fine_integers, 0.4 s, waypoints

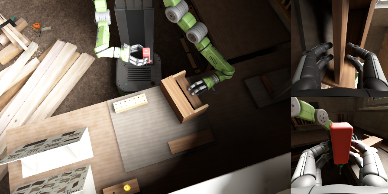R 360 68 1071, 7 98 -16, 100 -7 0, 35, tips 18 -22 144, 18 28 147, -18 28 147, -18 -22 144. L 527 352 893, 42 -87 -28, 12 -25 96, 34, tips 18 25 147, 18 -25 146, -18 -25 146, -18 25 147. Base. Camera 1091 74 2208, -38 -1 -92, 2 100 -2
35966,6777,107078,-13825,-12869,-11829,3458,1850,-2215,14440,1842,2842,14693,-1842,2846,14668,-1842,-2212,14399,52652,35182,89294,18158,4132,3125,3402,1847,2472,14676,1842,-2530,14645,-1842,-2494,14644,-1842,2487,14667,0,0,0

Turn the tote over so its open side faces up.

35965,6781,107133,-13818,-12866,-11836,1960,1869,1385,12525,1742,-2663,11189,-1942,-2543,11267,-1942,2598,11299,52643,35192,89300,18158,4129,3127,1838,1847,1626,14676,1842,-1694,14645,-1842,-1658,14644,-1842,1660,14666,4,-14,0
